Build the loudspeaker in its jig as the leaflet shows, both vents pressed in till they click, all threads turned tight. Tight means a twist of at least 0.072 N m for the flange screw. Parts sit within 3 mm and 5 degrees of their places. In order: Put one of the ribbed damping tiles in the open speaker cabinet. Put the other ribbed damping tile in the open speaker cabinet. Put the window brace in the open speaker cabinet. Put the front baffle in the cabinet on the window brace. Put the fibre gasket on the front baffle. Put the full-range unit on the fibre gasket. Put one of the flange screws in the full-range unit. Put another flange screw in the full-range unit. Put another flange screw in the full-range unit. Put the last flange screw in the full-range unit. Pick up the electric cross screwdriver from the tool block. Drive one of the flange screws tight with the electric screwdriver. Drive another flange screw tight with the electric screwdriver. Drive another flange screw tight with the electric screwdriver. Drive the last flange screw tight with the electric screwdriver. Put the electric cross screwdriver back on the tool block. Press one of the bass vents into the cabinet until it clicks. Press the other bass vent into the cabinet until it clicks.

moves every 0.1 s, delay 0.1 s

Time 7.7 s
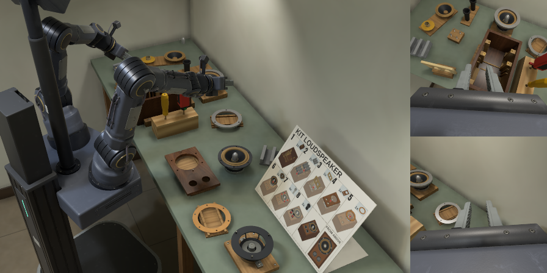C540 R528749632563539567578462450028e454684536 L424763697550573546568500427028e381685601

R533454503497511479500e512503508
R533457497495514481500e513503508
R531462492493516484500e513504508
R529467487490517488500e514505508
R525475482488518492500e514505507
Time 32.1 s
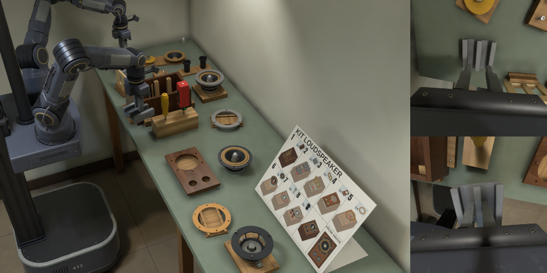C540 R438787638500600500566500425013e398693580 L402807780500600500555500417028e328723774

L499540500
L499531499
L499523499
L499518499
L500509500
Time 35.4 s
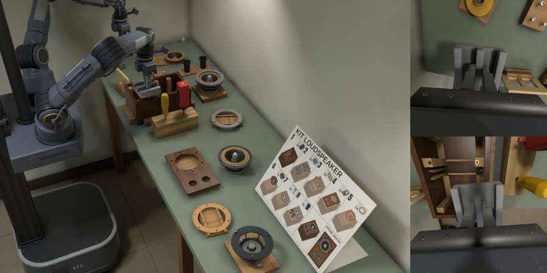C540 R444786681499600499549500413013e422705606 L402793780500600500555500417013e326717771

R534500537500503499500
R535499536500503499500
R534499534501503499500
R533500532501503500500 L499499498
R522506521
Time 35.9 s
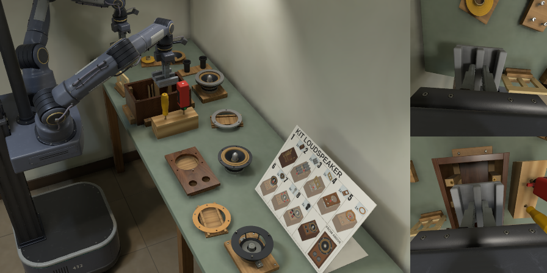C540 R462786701499600499543500410013e430718628 L402793780500600500555500417013e326717771

R512511511
R505507503
R501502500
hold
hold
hold
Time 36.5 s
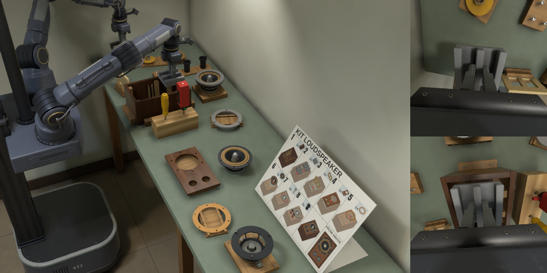C540 R467789705499600499543500410013e431725636 L402793780500600500555500417013e326717771

hold
R500499497
hold
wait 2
R500506498
R500514498500500499500
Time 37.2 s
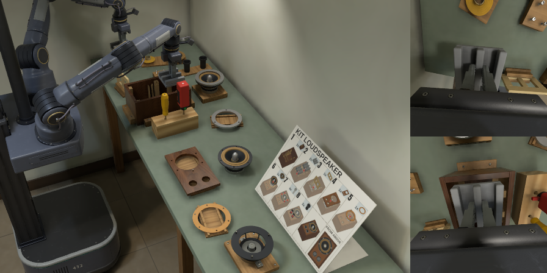C540 R467790705499600500543500410013e431725636 L402793780500600500555500417013e326717771

R500519498
R499520499
R499526499
R499532499
R500537499
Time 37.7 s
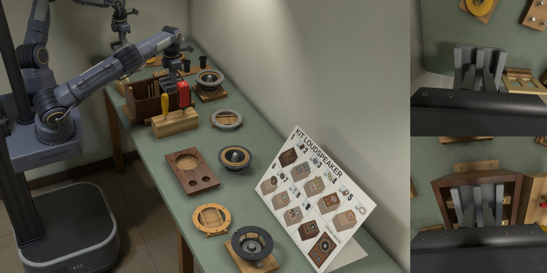C540 R467802705500600499543499410013e434730636 L402793780500600500555500417013e326717771

R500536499
R500532498
R500524498
R499517499
R499512499
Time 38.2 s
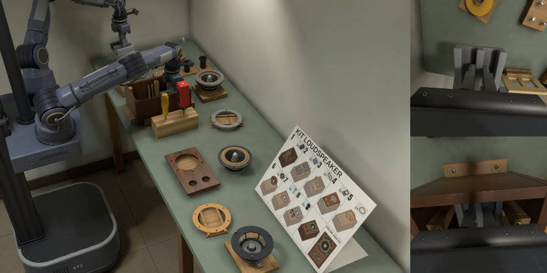C540 R468819705500600499543499410013e436737637 L402793780500600500555500417013e326717771

R499507499
hold
hold
R500499498
hold
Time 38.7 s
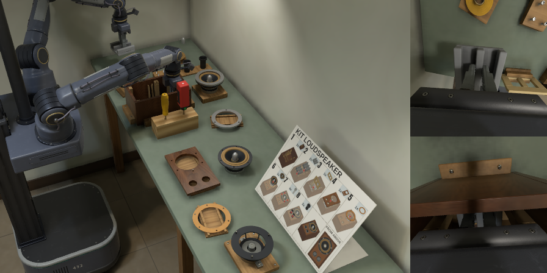C540 R467821705500600500543500410014e436738637 L402793780500600500555500417013e326717771

hold
R499499499500500500513
hold
hold
hold
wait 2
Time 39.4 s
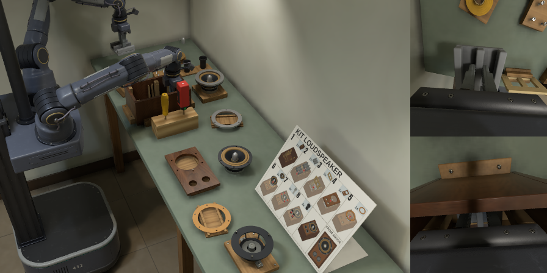C540 R467821705500600500543500410026e436738637 L402793780500600500555500417013e326717771

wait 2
R500488499
R500474499 L500498497
R499461499 L503497488
R499453498 L507496476501501500500
R499448498 L513494464501502500500
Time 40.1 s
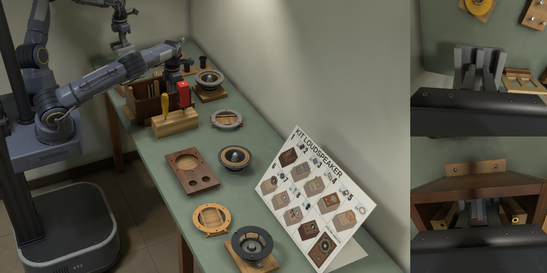C540 R467812705500600500543500410026e435733636 L402793779500600500555500417013e326716770

R499448496501500499500 L516492456500502500500
R495455484502500495500 L517491451499502500500
R492463471504500491500 L517492450500503500500e521499494
R490470460506500488500 L517492448500503500500e524500494
R489475456507500486500 L518492449500502500500e527500492
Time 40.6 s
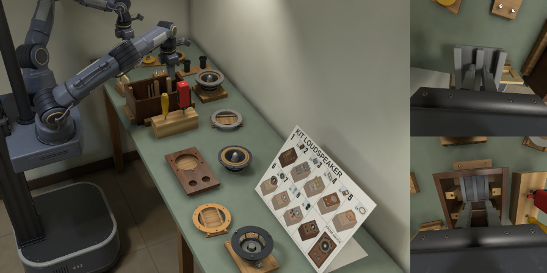C540 R466788699507600503543499410026e430718626 L411790757499600500552500415013e335714767

R487479455507500486500 L517492450500502500500e528500490
R487479454507500485500 L518493450500503500500
R487483454507500485500 L517494451
R486487453507500485500 L518496451499502500500
R486491452507500485500 L517497450499503499500
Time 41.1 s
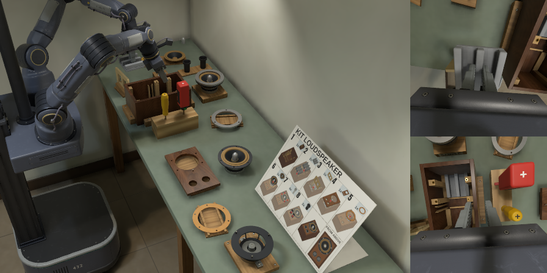C540 R459776673536592517542500409026e406694593 L421786728499600500548501412013e353714759

R486495452506499485500 L518497450500503499500
R486499453506500485500 L518498450500502500500
R487503458506500486540 L517499452500502500500
R490507467505500490540 L517500452500503500500e532510475
R492509479504499494540 L515500456
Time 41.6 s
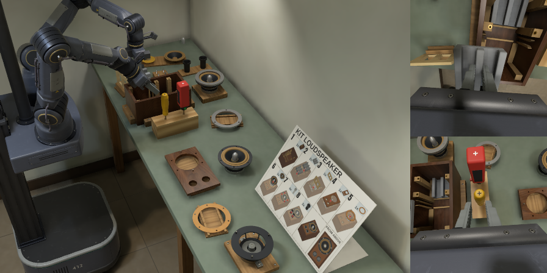C540 R453774651558577526542499409026e380685584 L430786704499600500544500410013e368715749

R496507490502500497540 L511506470
R497502497500500499536 L505511484499501499500
L501508494
R499499501 L499502499
hold
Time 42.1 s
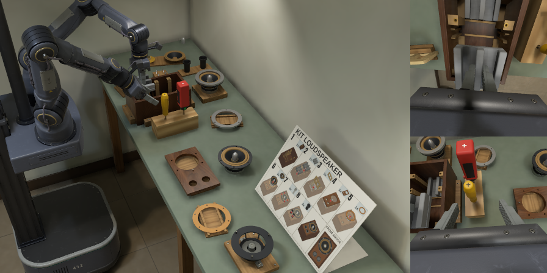C540 R451777645562573529543500410079e375684584 L435789690500600499542500409013e377719741

hold
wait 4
R498499501 L498500501
R498499502
hold
hold
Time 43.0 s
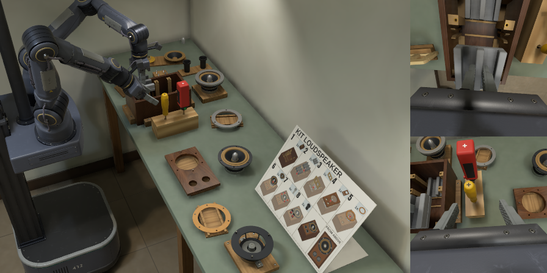C540 R451777645562573529543500410079e375684583 L435789690500600499542500409013e377719741

hold
L500507501
L500514501
L499518500
L499520499
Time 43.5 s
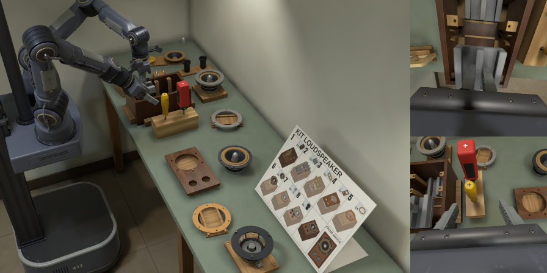C540 R451777646562573529543500410079e375684584 L435794690500600500542500409013e378721742

L499526500
L499532501
L499536500
L499536500
L499531500
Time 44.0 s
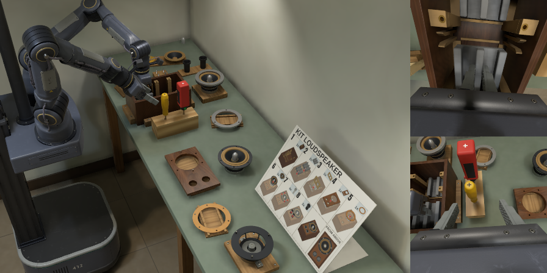C540 R451777646562573529543500410079e375684584 L436812690499600500542500409013e382729742

L499525500
L499518500
L498513500e504510501
L498506500
L499501500
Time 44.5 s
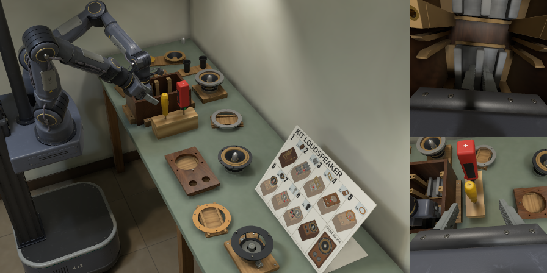C540 R451777646562573529543500410079e375684584 L435821690499600499542500409013e384734743

hold
hold
L499500500500500500513
hold
hold
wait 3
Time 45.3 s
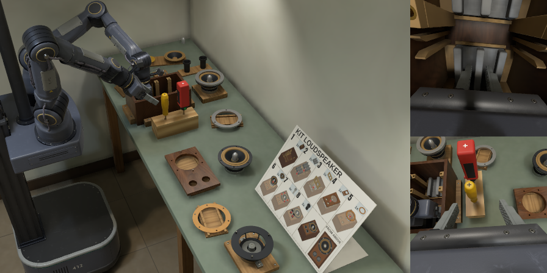C540 R451777646562573529543500410079e375684584 L435821690499600499542500409026e384734743

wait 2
L500485500
L500471500
L499456500
L498448500500499500500
L497445503500497500500
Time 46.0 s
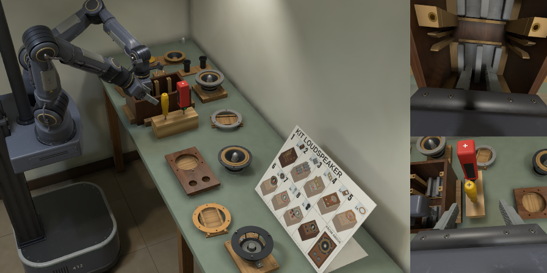C540 R451777646562573529543500410079e375684584 L435811690499600499542500409026e382728742

L495451506500494500508
L492467510501488500500
L489482515501483500500
L487493518500481500500e485492511
L486497518500480500500
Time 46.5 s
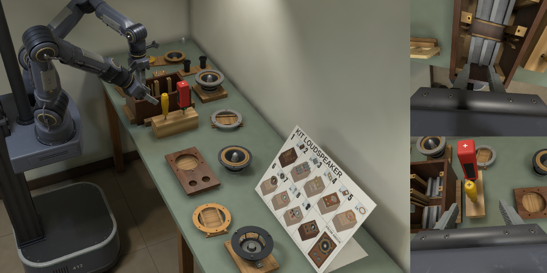C540 R451777645562573529543500410079e375684584 L432789695500600500559500420034e371716745

L487499517500480500500
L487499517500480500500
L487499518500481500500
L487498518500481500500
L487498517500480500500
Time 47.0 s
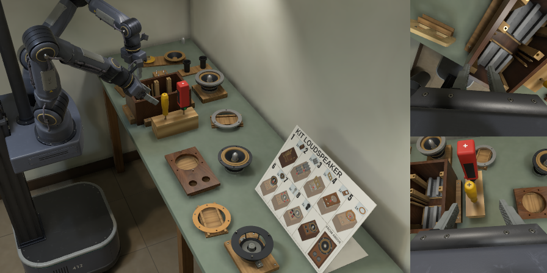C540 R451777646562573529543500410079e375684584 L426789704500600500582500443034e364712748

L487498517500480500500
L487498518500480500500
L487498518500480500500
L487499517500481500500
L487499516500481500500
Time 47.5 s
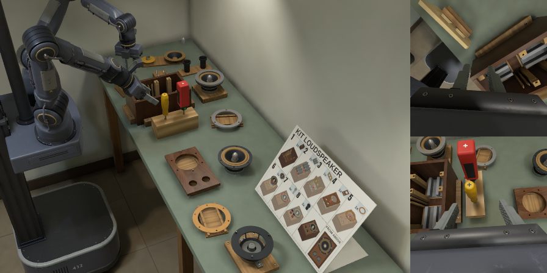C540 R451777646562573529543500410079e375684584 L419788714500600500598500480034e353705751

L487499517500480500500
L487498518500480500500e484494503
L487498518500481500500e484495503
L487498517500480500500
L487498516500480500500
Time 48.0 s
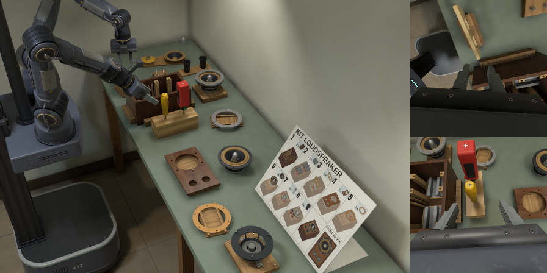C540 R451777646562573529543500410079e375684584 L413788724500600500599500516034e344702752

L487498518500480501500
L487498517500481500500
L488499516500482500500
L490499513500486500500
L493499509500490500500
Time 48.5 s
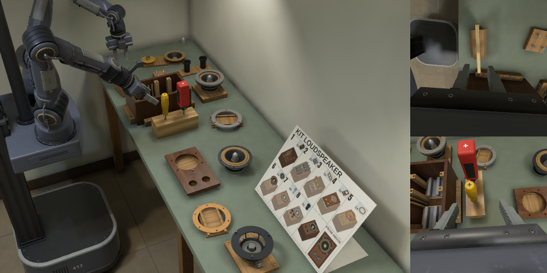C540 R451777646562573529543500410079e375684584 L407787732500600500588500547034e337698751

L496499504501494500500
L498499501
hold
hold
L499509499
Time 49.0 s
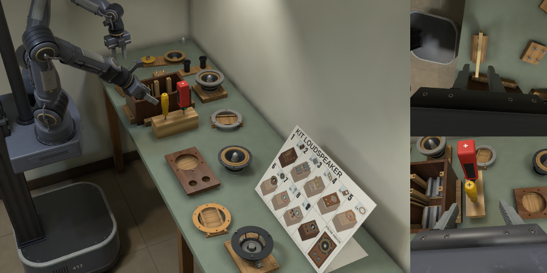C540 R451777646562573529543500410079e375684584 L405787734500600500583500556034e335697750

L499520499
L500529499
L500531500
L499529499
L499524499
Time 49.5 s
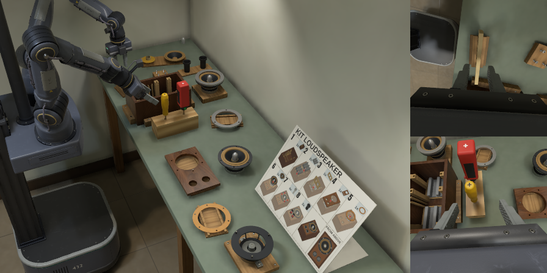C540 R451777646562573529543500410079e375684584 L405798734500600500583500555034e340701753

L500517500
L499513500e506509507
L498508499e503506505
hold
hold
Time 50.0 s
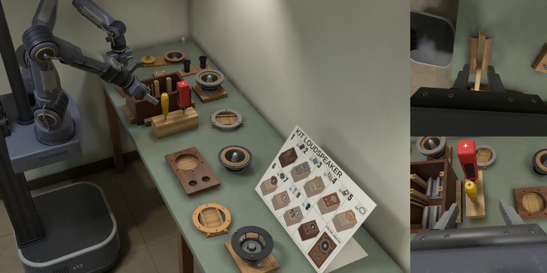C540 R451777646562573529543500410079e375684584 L405808734500600500583500555034e344705756

L500499500500501500466
L500499500
hold
hold
hold
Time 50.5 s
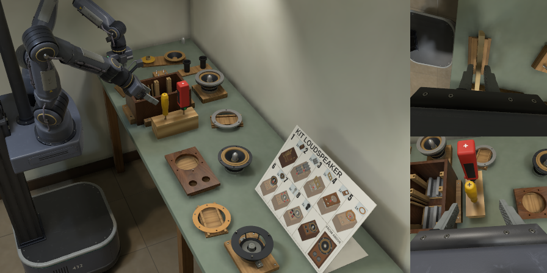C540 R451777646562573529543500410079e375684584 L405807734500600500584500555009e344705756

hold
hold
hold
L499487500
L499473500
L499459500
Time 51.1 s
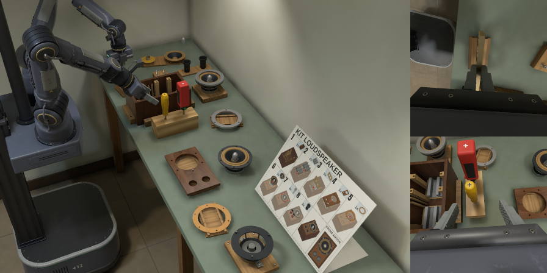C540 R451777646562573529543500410079e375684584 L405804734500600500584500555008e343704755

L500451499
L502446497
L505446494
L515454485500501500500
L525466476500503500500
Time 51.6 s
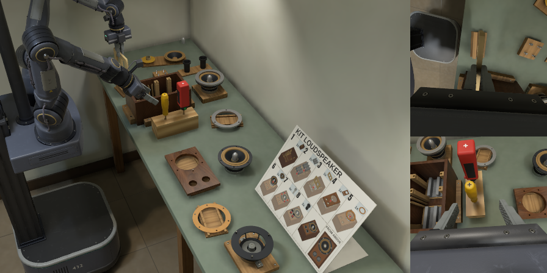C540 R451777646562573529543500410079e375684584 L407778732500600501584500555008e334696749

L534480469500504500500
L539490465500504500500e544515496
L540497463500504500500
L540499462500504500500
L539499462500504499500
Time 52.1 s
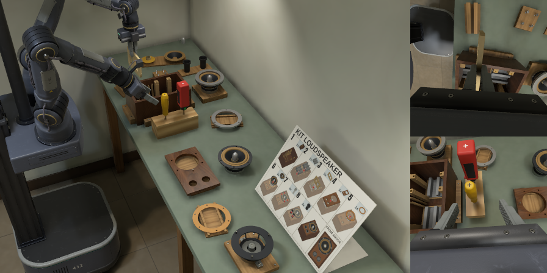C540 R451777646562573529543500410079e375684584 L426770715499600500587501549008e352701745

L539500463500504499500
L538501465500504499500
L535503468500503500500
L522510479500502500500
L509517491500501499500
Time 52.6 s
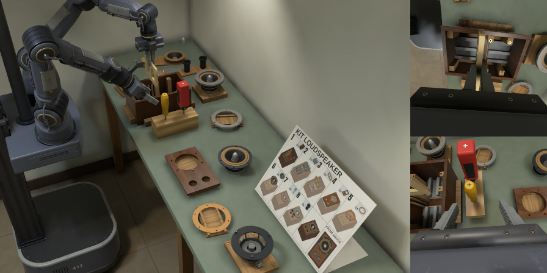C540 R452777645562573529543500410079e375684584 L447773696499600501590501543008e377711730

L501512499
hold
L498500500
hold
L498500500
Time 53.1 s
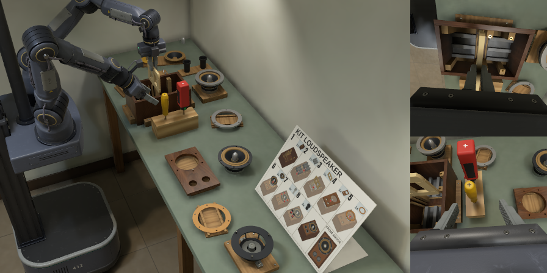C540 R451777645562573529543500410079e375684584 L448776696500600500591500542008e377712730

L498505501
L498512501
L499515501
L499516501500501500500
L499520500
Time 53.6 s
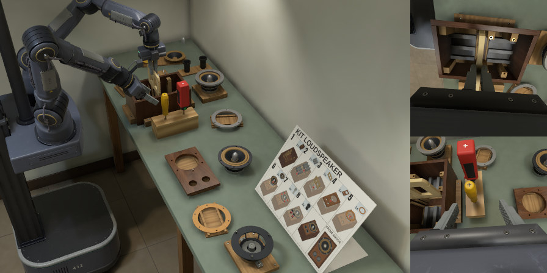C540 R451777645562573529543500410079e375684584 L447781696500600500591500542008e378713731

L498526500
L498531500
L499534500
L499533500
L498530500
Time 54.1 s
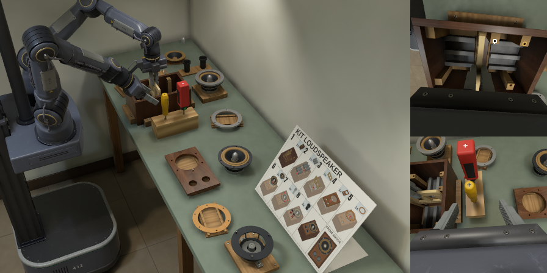C540 R451777646562573529543500410079e375684584 L447797696500600500591500542008e381718733

L499522500
L499514500
L499507500
hold
hold
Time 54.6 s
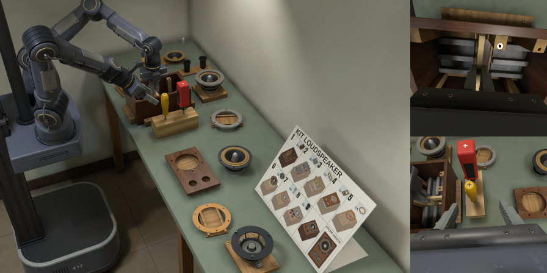C540 R451777645562573529543500410079e375684584 L447806696500600500591500542008e383722733

L498499500500500500516
hold
hold
hold
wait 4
R506503491498499502500 L500487501
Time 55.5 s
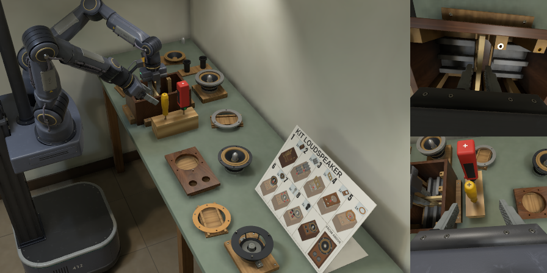C540 R451777645562573529543500410079e375684584 L447806696500600500591500542024e383722733

R513506481497498505500 L499473501
R518508475496498507500 L495466504502501500500
R519508473495498508500 L490466509504503500500e488485503
R521509471494497509500 L485469515506505501500
R524510466493496510500e524511487 L477478526510508501500
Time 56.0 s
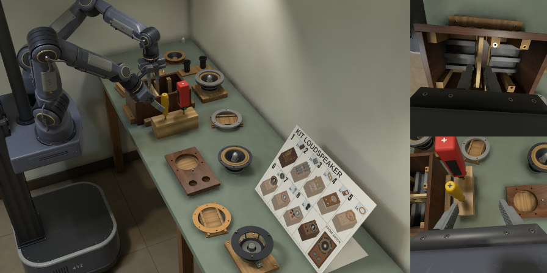C540 R460781634552581526546499411079e380686582 L445792699500600504592499539024e378715734

R527512462493496511500 L469486535513511501500
R529513459493496512500 L464491539515512502500
R529512460492496512500 L464492539515512502500
R529512459492496512500 L465491538515512502500
R528512460492496511500 L466491538515512502500
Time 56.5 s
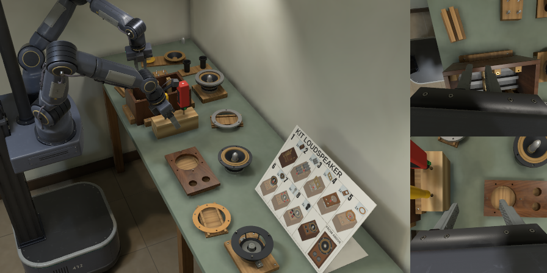C540 R474788616533592518552498414079e394694575 L430786715500597526598494521024e366705738

R528512460492497511500 L466491538515512502500
R529512459492497512500 L465491540515512502500
R529511460492496512500 L466490538515512502500e466486505
R528514460492497511500 L465490539515512502500
R523521467493497509500 L466491537515512502500
